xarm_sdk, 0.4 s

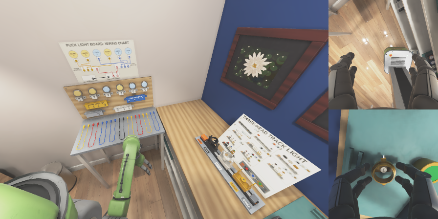R 208 -755 41, 0 0 -100, -80 61 0, 58, tips 19 -37 147, 18 37 147, -18 37 147, -18 -36 147. L 391 243 78, 0 0 -100, 0 -100 0, 126, tips 18 74 147, 18 -74 147, -18 -74 147, -18 74 147. Base. Camera 116 16 794, 77 17 -62, 22 -98 0
right.set_servo_cartesian([208.2, -755.2, 40.5, -179.9, -0.2, -127.3])
right.set_gripper_position(391)
right.move_thumb(18.9, -37.2, 146.8)
right.move_index(18.4, 36.9, 147.0)
right.move_middle(-18.4, 37.0, 146.9)
right.move_ring(-18.4, -36.5, 146.6)
left.set_servo_cartesian([390.6, 242.6, 78.1, -179.8, -0.1, -0.2])
left.set_gripper_position(850)
left.move_thumb(18.4, 74.0, 146.6)
left.move_index(18.4, -74.1, 146.5)
left.move_middle(-18.4, -74.1, 146.5)
left.move_ring(-18.4, 74.1, 146.5)
base.move(0.0, 0.0, 0.0)

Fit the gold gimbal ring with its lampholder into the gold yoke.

right.set_servo_cartesian([207.3, -755.4, 40.4, -179.9, -0.2, -127.3])
right.set_gripper_position(325)
right.move_thumb(18.9, -32.2, 146.8)
right.move_index(18.4, 31.9, 147.0)
right.move_middle(-18.4, 32.0, 146.9)
right.move_ring(-18.4, -31.5, 146.5)
left.set_servo_cartesian([390.6, 242.5, 78.1, -179.8, -0.1, -0.2])
base.move(-0.1, -0.1, 0.0)
